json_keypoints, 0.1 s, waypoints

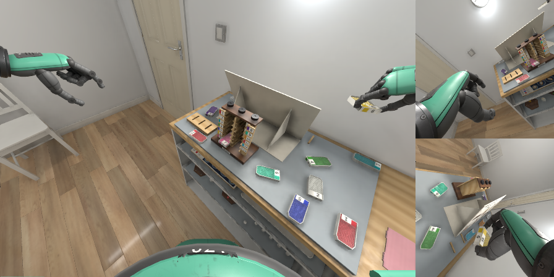R 440 -469 306, 41 -16 -90, 37 93 0, 29, tips 15 15 124, 15 72 125, 6 45 63, -10 42 56, -22 42 51. L 467 341 334, 26 -23 -94, -72 61 -35, 38, tips 15 -10 124, 15 -83 125, 6 -44 74, -10 -40 66, -22 -39 59. Base. Head 0 45. Camera 100 0 539, 67 0 -74, 0 -100 0
{"right": {"points": [390.4, -449.5, 413.3, 431.0, -491.2, 305.6, 448.7, -446.0, 305.7], "thumb": [15.1, 14.7, 124.2], "index": [15.2, 71.9, 125.2], "middle": [6.4, 44.8, 63.0], "ring": [-9.9, 42.0, 55.9], "little": [-21.7, 41.9, 50.7]}, "left": {"points": [436.1, 368.1, 446.8, 446.4, 358.4, 324.1, 488.3, 323.1, 344.3], "thumb": [14.7, -10.0, 124.3], "index": [15.4, -83.2, 125.3], "middle": [6.2, -43.7, 73.9], "ring": [-9.8, -40.0, 66.1], "little": [-21.5, -39.4, 59.3]}, "base": [0.0, 0.0, 0.000], "head": [0.001, 0.785]}

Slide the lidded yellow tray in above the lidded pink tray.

{"right": {"points": [379.5, -378.1, 456.8, 422.0, -415.2, 349.6, 436.2, -385.3, 350.0], "thumb": [16.1, 36.1, 120.2], "index": [17.5, 51.8, 120.2], "ring": [-9.5, 40.9, 56.8], "little": [-21.3, 41.9, 50.5]}, "left": {"points": [436.3, 368.7, 446.8, 446.9, 358.7, 324.3, 488.1, 324.0, 344.2], "thumb": [13.8, -9.8, 124.3], "index": [15.4, -83.0, 125.3], "middle": [6.3, -43.8, 73.8], "ring": [-9.8, -40.0, 66.2], "little": [-21.3, -39.5, 59.3]}, "base": [-0.1, 0.0, 0.000], "head": [-0.004, 0.785]}
